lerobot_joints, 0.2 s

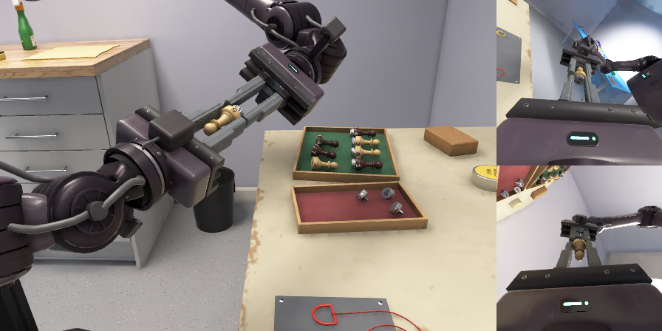R joints 39 -5 -45 67 -53 21 45, 445 284 194, -17 98 10, -89 -19 40, 26. L joints 13 92 -37 96 -12 74 -87, 440 315 197, 14 -98 -15, -77 -20 61, 19. Torso joints 690. Camera 803 -10 350, -67 61 -43, 69 72 -5
{"right_j1.pos": 39.0, "right_j2.pos": -4.7, "right_j3.pos": -45.3, "right_j4.pos": 67.2, "right_j5.pos": -52.9, "right_j6.pos": 20.5, "right_j7.pos": 45.1, "right_grip.pos": 23, "left_j1.pos": 13.2, "left_j2.pos": 92.0, "left_j3.pos": -37.2, "left_j4.pos": 95.9, "left_j5.pos": -12.0, "left_j6.pos": 74.0, "left_j7.pos": -87.2, "left_grip.pos": 17, "t1.pos": 690.4}

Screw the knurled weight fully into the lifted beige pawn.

{"right_j1.pos": 38.1, "right_j2.pos": -8.9, "right_j3.pos": -39.2, "right_j4.pos": 61.8, "right_j5.pos": -60.4, "right_j6.pos": 19.4, "right_j7.pos": 66.9, "right_grip.pos": 0, "left_j1.pos": 22.1, "left_j2.pos": 91.2, "left_j3.pos": -44.7, "left_j4.pos": 95.6, "left_j5.pos": -15.5, "left_j6.pos": 74.0, "left_j7.pos": -121.7, "left_grip.pos": 11, "t1.pos": 690.4}
